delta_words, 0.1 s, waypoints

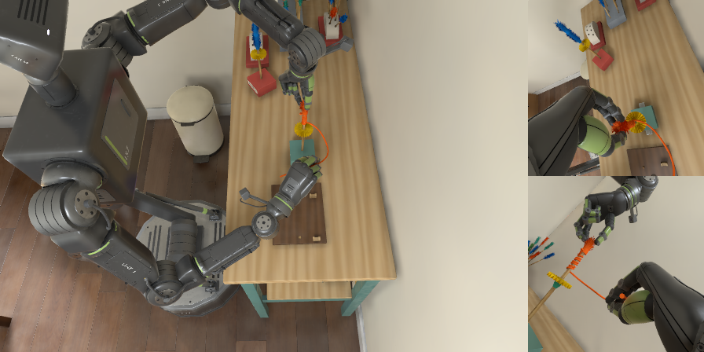R 67 875 521, 58 44 68, 29 -90 34, 0, tips 15 43 124, 23 49 125, 6 48 125, -10 43 56, -22 42 51. L 50 777 651, 11 94 -32, 31 -34 -89, 14, tips 15 -32 124, 23 -59 125, 6 -62 124, -10 -42 56, -22 -42 51. Base. Camera 1056, -7 87 48, 100 8 0

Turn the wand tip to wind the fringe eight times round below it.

R right 0 ccw 1t502515494i498492497m499493496r500500500l500500500 L right 1 ccw 5 close 13t502485495i499508497m500507497r500501501l500500500 B500499500
